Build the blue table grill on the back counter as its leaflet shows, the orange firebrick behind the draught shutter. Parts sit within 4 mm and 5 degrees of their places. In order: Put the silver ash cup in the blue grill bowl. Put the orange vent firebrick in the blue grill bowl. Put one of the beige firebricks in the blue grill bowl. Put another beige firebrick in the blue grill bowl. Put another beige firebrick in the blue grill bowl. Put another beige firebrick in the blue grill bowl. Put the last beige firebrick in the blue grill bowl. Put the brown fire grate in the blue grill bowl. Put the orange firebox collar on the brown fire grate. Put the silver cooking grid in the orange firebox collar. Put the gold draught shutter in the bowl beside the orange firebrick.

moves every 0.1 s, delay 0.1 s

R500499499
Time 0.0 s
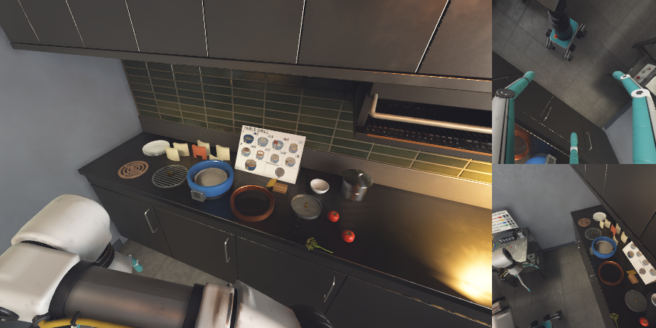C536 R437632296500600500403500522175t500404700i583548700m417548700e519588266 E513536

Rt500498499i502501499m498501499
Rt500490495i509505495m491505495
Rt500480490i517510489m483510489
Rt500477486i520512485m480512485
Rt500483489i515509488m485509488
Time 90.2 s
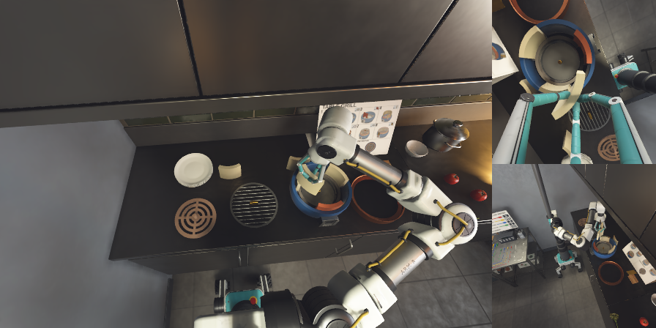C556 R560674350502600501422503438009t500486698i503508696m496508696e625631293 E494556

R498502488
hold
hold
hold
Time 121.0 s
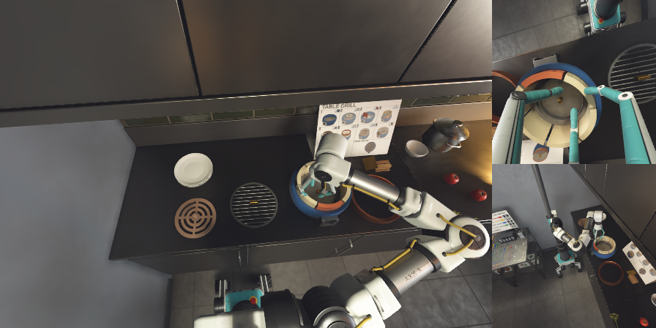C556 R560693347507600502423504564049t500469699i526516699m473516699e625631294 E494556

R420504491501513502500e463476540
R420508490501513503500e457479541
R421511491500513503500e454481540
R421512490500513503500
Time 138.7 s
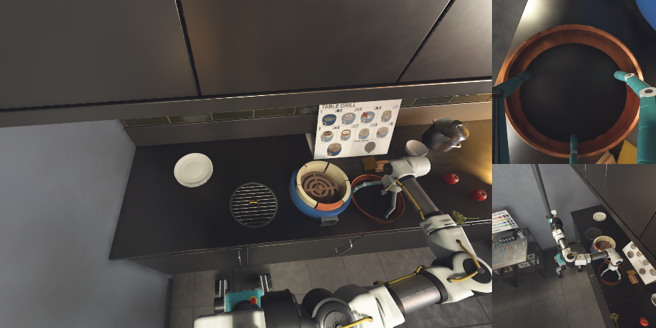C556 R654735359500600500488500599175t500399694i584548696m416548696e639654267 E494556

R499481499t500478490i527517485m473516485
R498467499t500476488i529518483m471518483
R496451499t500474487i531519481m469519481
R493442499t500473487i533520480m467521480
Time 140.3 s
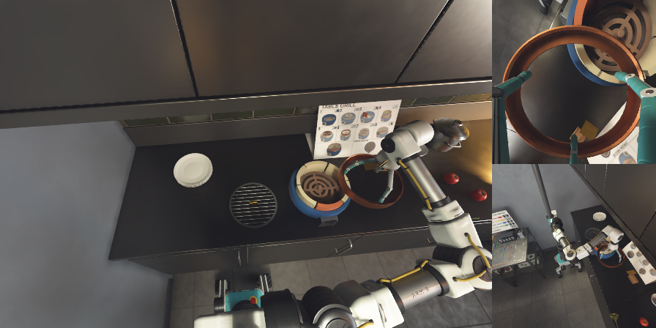C556 R622693360501600500488500599175t500400695i584550696m416549696e636646273 E494556

R442495502
R441495502i544525470
R441495502e492489517
R442497501e491489519
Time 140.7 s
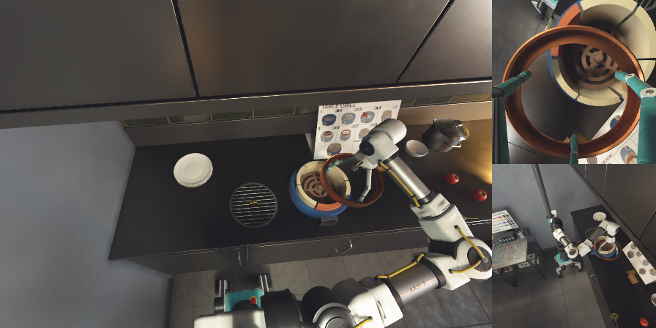C556 R603694362501600500488500599175t500400695i585549696m416549696e634643278 E494556

R444502501e491490518
R449506501e491493518
R458507501m456525470e492496516
R471504500e494496511
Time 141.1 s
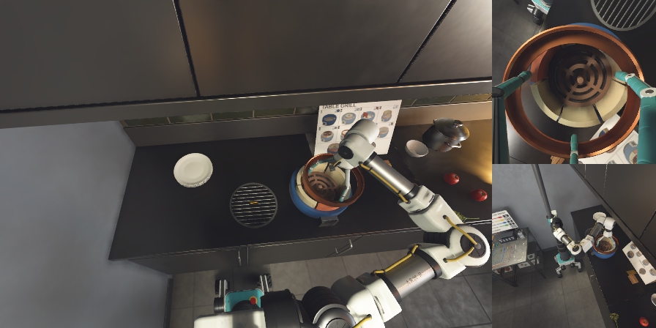C556 R586696362501600500488500599175t500400695i585549696m416549696e631640284 E494556

R484500499e497497505
Re499500502
Rm455524470
Ri544525470
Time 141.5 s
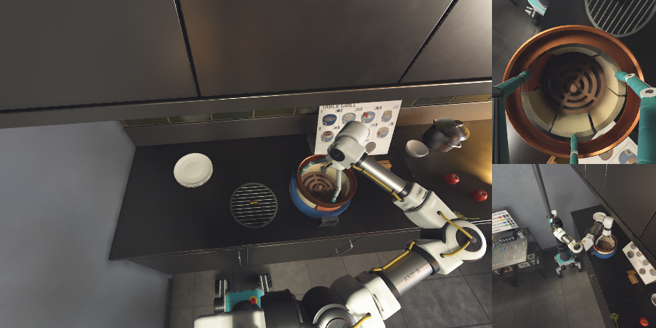C556 R583698363501600500488500599175t500400695i585549696m416549696e631640286 E494556

hold
hold
hold
hold
hold
R498494498i544524469
hold
hold
Ri545524470
hold
hold
hold
hold
hold
hold
hold
Ri545523470
hold
hold
Rm455524469
hold
hold
hold
hold
hold
hold
hold
hold
Rm455523470
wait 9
Rm454523469
hold
hold
hold
hold
hold
R499496498
R499498498
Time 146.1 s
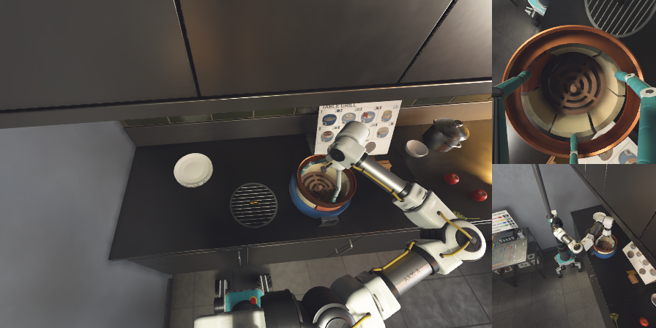C556 R583698363500600500488500599175t500399695i584549696m416549696e631640286 E494556

R499500498
R498501498
R498501498
R498501497
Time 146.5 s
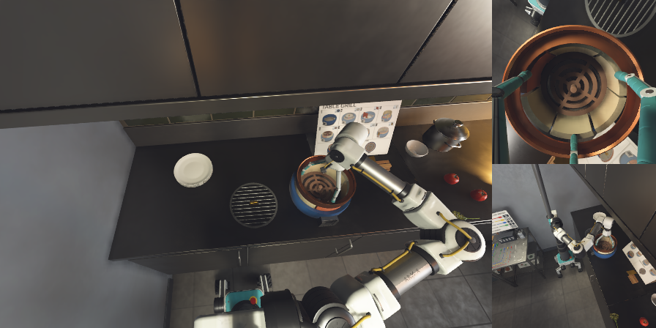C556 R583700363500600500488500599175t500399695i584549696m416549696e631640286 E494556

R499500497
R499501498
R499502498
R499504498
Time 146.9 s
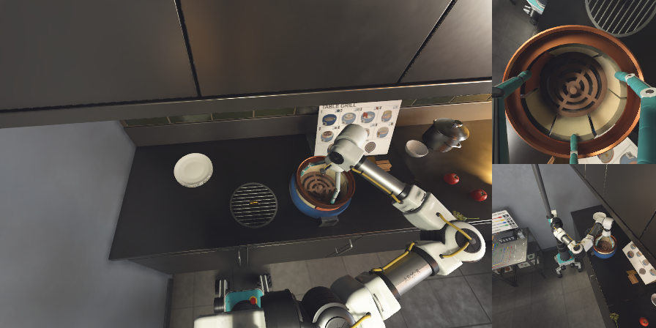C556 R583700363500600501488499599175t500400695i584549696m416549696e631641286 E494556

hold
R499499499
hold
hold
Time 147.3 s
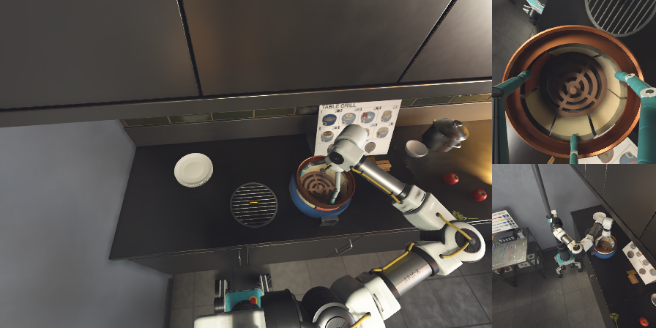C556 R583700363500600501488499599175t500399695i584549696m416549696e632641286 E494556

Ri545523470
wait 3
R499499498t500489497i506502499m494502499
R499500498t500499503i497498503m502498503
Rt500503504i495497503m505497503
R499502497t500509503i494497502
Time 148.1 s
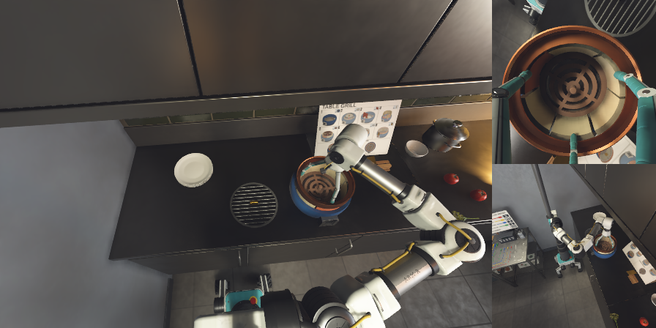C556 R583700363500600501488499599175t500399698i584549697m416548698e632641286 E494556

Rt500507502i486492505m514493505
Rt500520506i468481508m532482508
Rt500533507i450470507m550471507
Rt500534507i458475503m545474504
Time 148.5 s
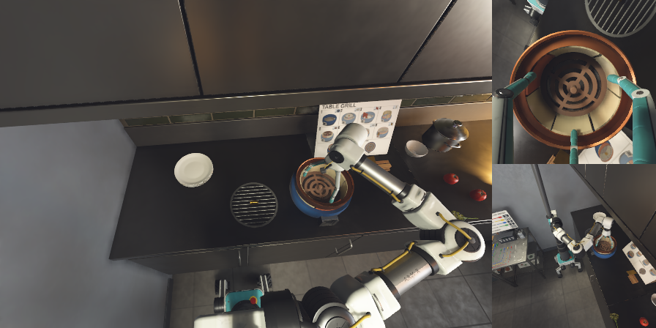C556 R583701363501600500488500599119t500423704i551530705m448531705e632641287 E494556

Rt500487496i527515495m474515495
hold
hold
hold
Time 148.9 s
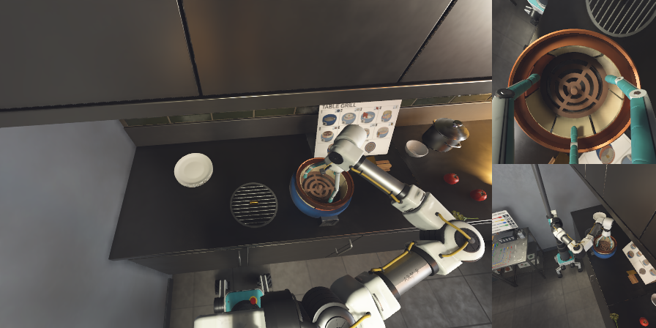C556 R583701363500600500488500599165t500410700i576544700m424544700e632641286 E494556

hold
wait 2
R499486499t500505500i495498500m504497500
R497473498t500511500i491495500m509495500
R485460497t500511500i490494500m509494500
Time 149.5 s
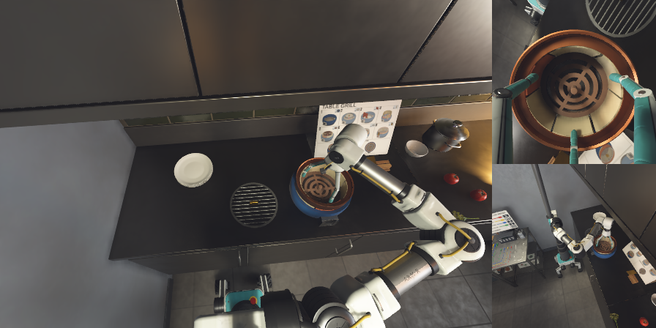C556 R583698363500600500488500599155t500416700i572542700m427542700e631640286 E494556

R469456495t500511500i491494500m509495500
R449466493t500511500i490494500m509495500
R433481491t500511500i490495500m509495500e480480526
R423493489500501500500t500511500i490495500m509495500e476479529
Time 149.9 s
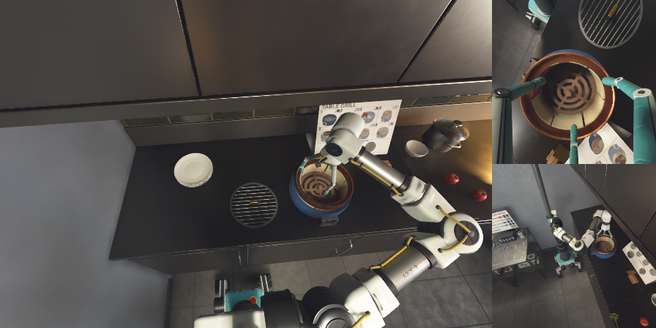C556 R569686361501600500488500599125t500432700i559534700m440535700e626634293 E494556

R420498488t500511500i490494500m509495500e471478532
R420503488t500511500i490494500m509495500
R421510488t500511500i490494500m509494500
R423520489500501501500t500511500i490494500m510494500
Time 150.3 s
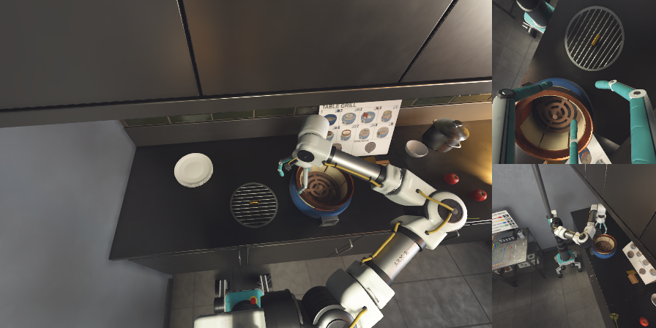C556 R543687358501600501489500599096t500447700i546527700m451528700e615627305 E494556

R427530489t500512500i490494500m510494500e464498535
R432540490t500512500i490494500m510494500e465503533
R438547490500501501500t500512500i490494500m510494500e464507532
R444550491t500505500i491495500m511494500
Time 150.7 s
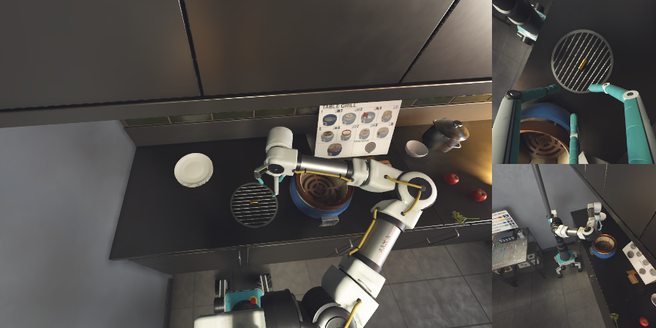C556 R520700355501600500490500599065t500463700i533519700m464520700e602626317 E494556

R452548492t500505500i495497500m505497500
R467541494i497498500m505497500
R481532496t500507498i494496498m506496498
R492519497t500501500i499500500m502499500
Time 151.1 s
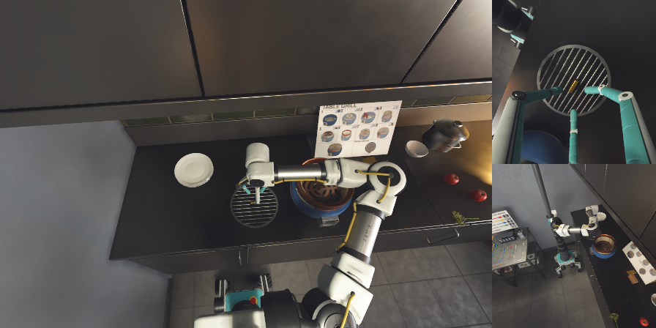C556 R507715353501600500490500600048t500469699i526515699m473515699e593631325 E494556

R497509498
hold
hold
hold
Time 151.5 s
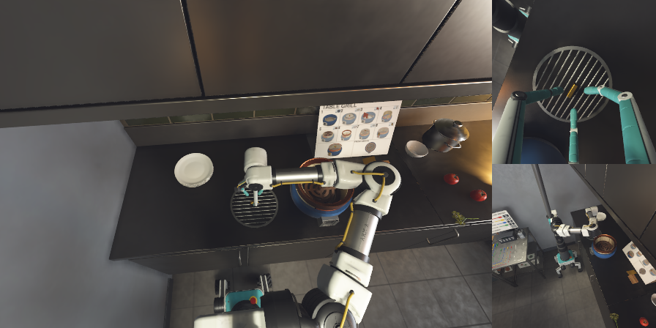C556 R507717352500600500490500600050t500468700i527516700m473516700e593633325 E494556

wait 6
R500499499
hold
hold
R499500499
hold
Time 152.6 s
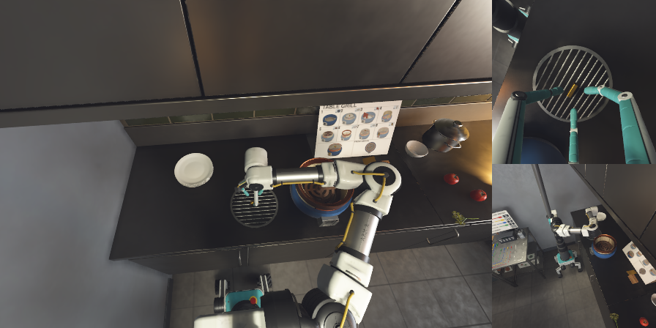C556 R507717353500600500490500600050t500468700i527516700m473516700e593633325 E494556

hold
hold
R501509500500501500500t500506500i495497500m505497500
R502519500500502501500
R502526500t500504499i496497499m505497499
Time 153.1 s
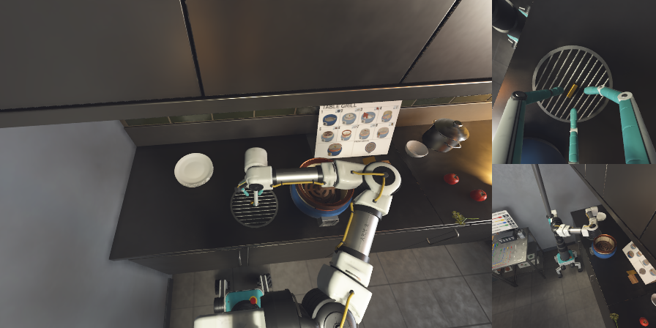C556 R507719353500600500491500600043t500472700i524514700m475514700e594635326 E494556

R501527500t500511497i486492496m514492496e501513502
R500525499t500501500i500499500m501500500
R499522499t500497501i504502501
R499515499
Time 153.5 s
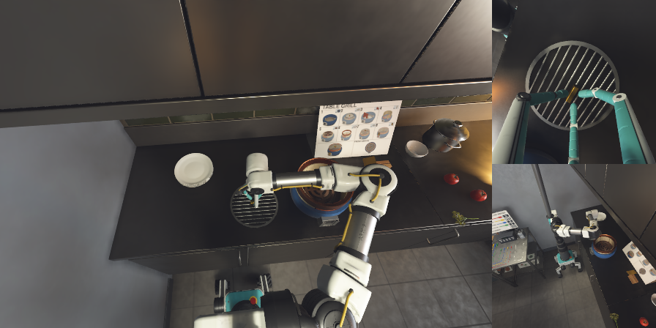C556 R508728353500600500492500600029t500478699i518510698m482510699e594638326 E494556

hold
hold
hold
hold
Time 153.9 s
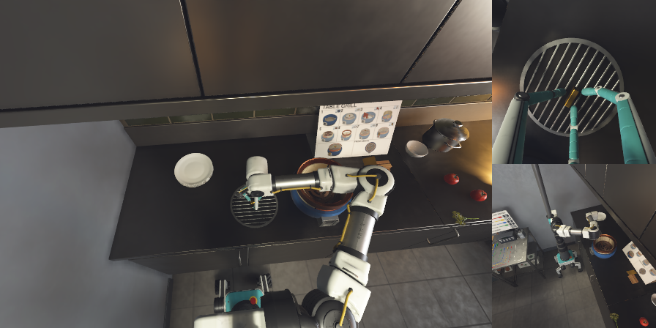C556 R508731353499600500492500600037t500475699i522512699m479512700e594640327 E494556

Rt500505500i496498500m505497500
R499500499t500511500i491495500m510494500
Rt500512500i490495500m511494500
Rt500506500i491495500m505497500
Rt500499500i496498500m504498500
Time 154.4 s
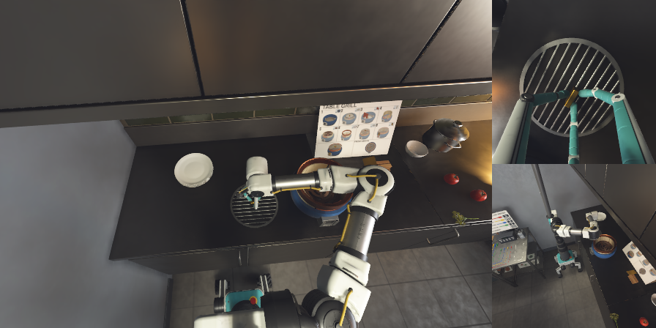C556 R508731353499600500492500600016t500484700i513507699m489507700e594640327 E494556

Rt500502499i500499500m502498499
Rt500515495i488492494m515491493
Rt500526490i473484486m528483485
R499497499t500533486i467480481m533479481
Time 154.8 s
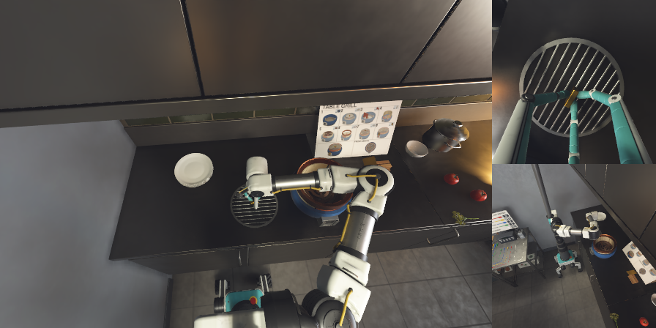C556 R508731353499600500492500600007t500485699i506506697m496505697e594640327 E494556

R499494499t500531486i473480484m527479484
R499487499t500530487i474480485m526479484
R500477499t500528488i475480485m525478485
R502461499m524478485
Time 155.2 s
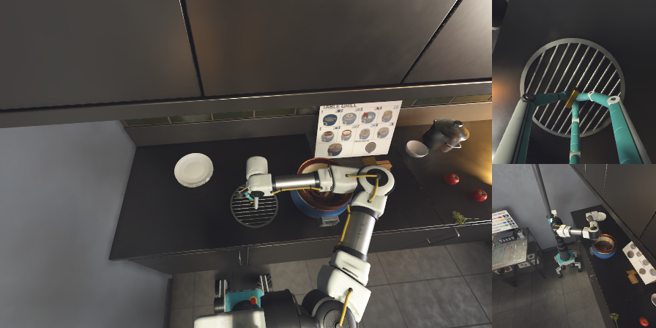C556 R508730353499600500492500600005t500487698i505505697m497506697e594638326 E494556

R505446500
R512434500e513470484
R520428501i476479485m523477485e517470480
R528426502e519471477
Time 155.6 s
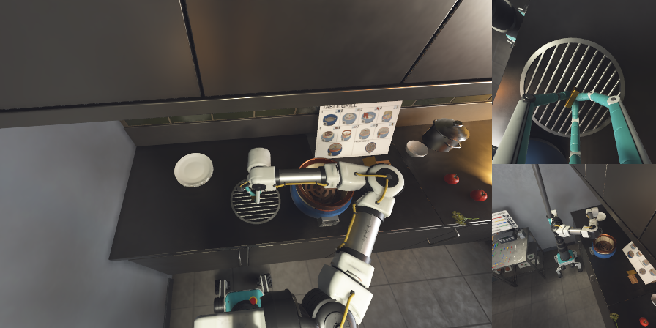C556 R510713353499600500492500600005t500486699i505505697m497505697e598630321 E494556

R533428503e522476475
R543434505500499499500e526481472
R552444506t500529488i477479486m522476486
R563460507
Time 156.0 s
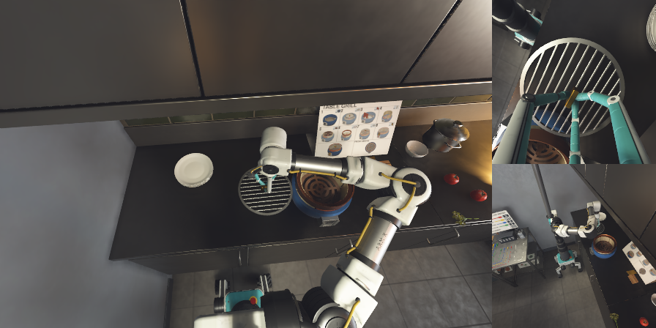C556 R523690355499600501491499600005t500486699i505505697m497505697e606623312 E494556

R570475508
R575487509m520476486
R577493509t500529488i478480487m519476486e537520465
R577498509499499499500i479480487m518477487e533520466
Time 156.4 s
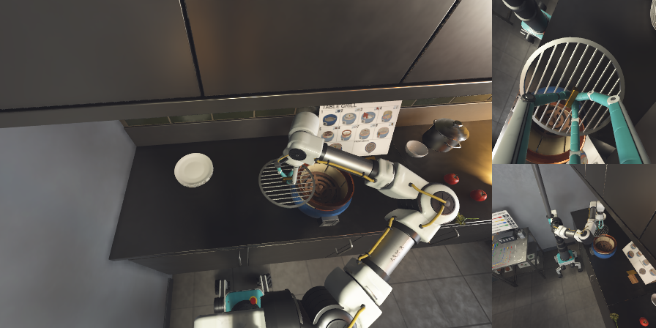C556 R546682359499600500491499600005t500486699i505505697m497505697e619628301 E494556

R575502509t500528488i480480488e529521468
R569506508e524520472
R561509507m517477487e520518475
R547510505e515516481
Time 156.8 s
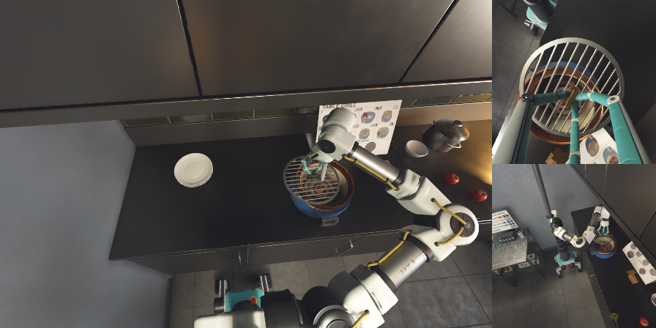C556 R571684362499600500490500600005t500486699i505504697m497504697e627634291 E494556

R534508503e510512487
R518504501t500530488i481480488m518476487e507507490
R508500500
hold
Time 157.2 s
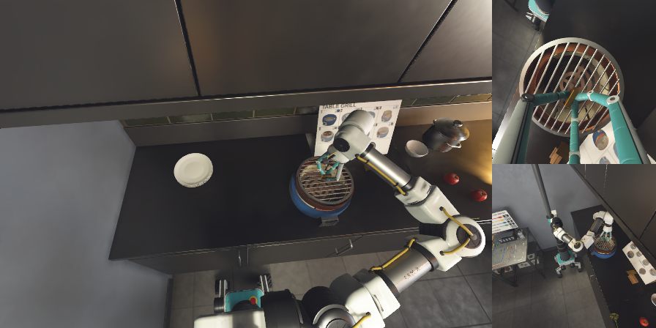C556 R582688364499600500490500600005t500485699i505504697m497504697e629637288 E494556

Rt500530487m516476487
hold
Ri482480489m515476488
hold
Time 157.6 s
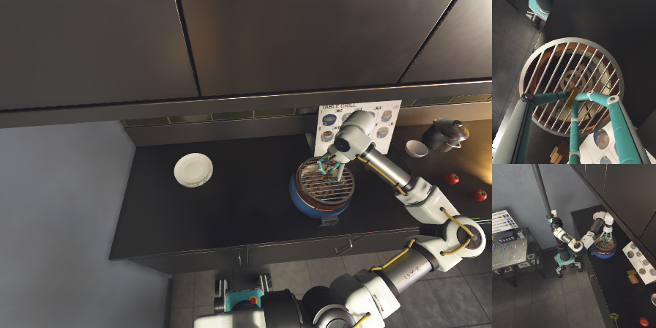C556 R583688364500600500490500600005t500485699i505504697m497504697e629637288 E494556

Rt500531487m516475487
hold
hold
R498498499t500530487i484480489m514475488
R498500499
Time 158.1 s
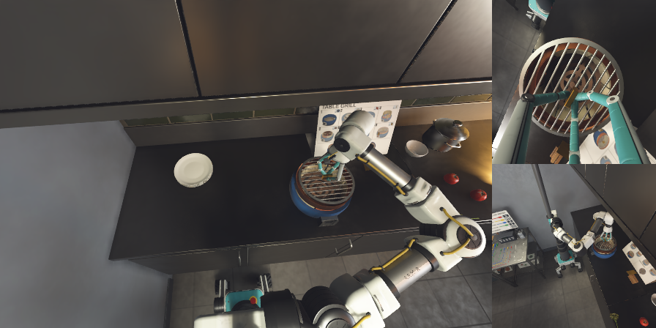C556 R583688364500600500490500600005t500485699i505504697m497504697e629637288 E494556

R498502499
R498503499501500500500
R498503499t500532486i483479489m514475488
R498503499
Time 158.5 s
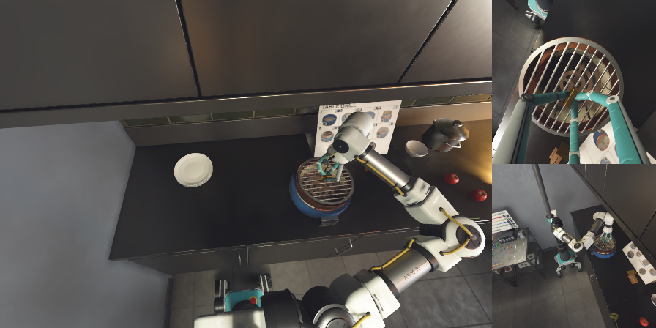C556 R582690364500600500490500600005t500485699i505503697m497503697e630638288 E494556

R499503499
R499504499
R499504498i485479489m513474488
R499504498
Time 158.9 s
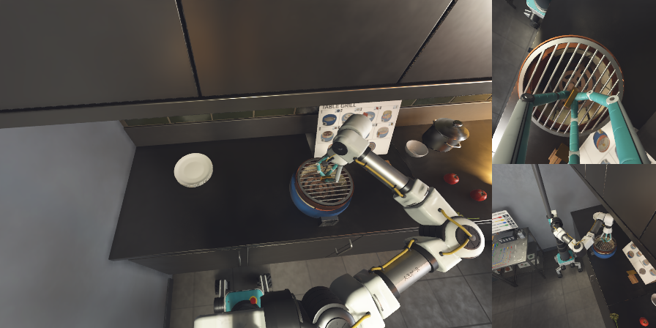C556 R582692364500600500490500600005t500485699i505503697m497503697e630638288 E494556

R499503498
R498503499
R498503499
R498504499
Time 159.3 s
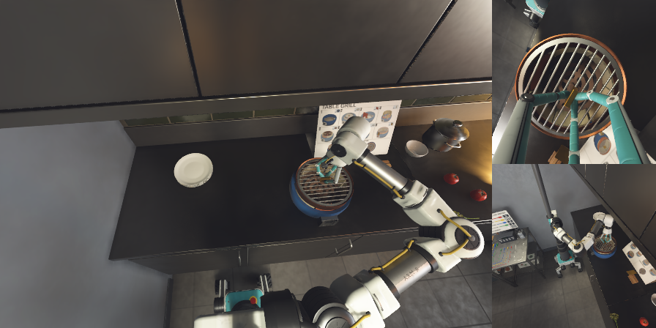C556 R582694364500600500490500600005t500485699i505503697m496503697e630639288 E494556

R499504498
R499503498i486478489m513475489
R499502498
hold
